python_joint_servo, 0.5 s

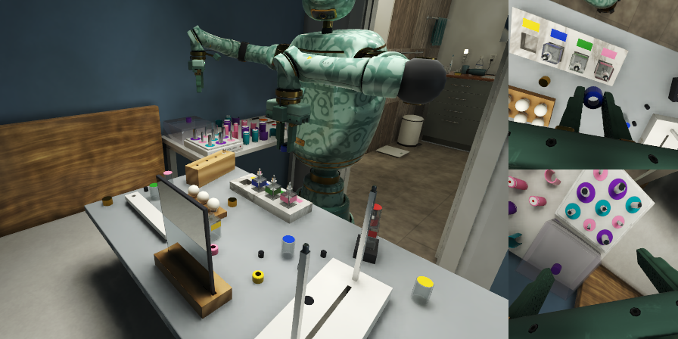R joints 118 88 -96 111 142 -128 95, 377 -465 1056, -1 0 -100, 42 91 0, 110. L joints 101 58 -90 127 129 -112 125, 390 234 1001, 0 1 -100, -33 95 1, 24. Torso joints 312. Base. Camera 853 868 1275, -46 -79 -41, -87 49 2
right.servo_j([2.057, 1.536, -1.683, 1.942, 2.477, -2.243, 1.655])
right.gripper.move(0.110)
left.servo_j([1.765, 1.015, -1.563, 2.222, 2.256, -1.953, 2.177])
left.gripper.move(0.024)
torso.move(0.312)
base.move(0.000, 0.000, 0.000)

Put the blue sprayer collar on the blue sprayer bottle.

right.servo_j([2.057, 1.536, -1.683, 1.943, 2.478, -2.242, 1.655])
left.servo_j([1.689, 0.719, -1.679, 2.075, 2.039, -1.774, 2.695])
left.gripper.move(0.014)
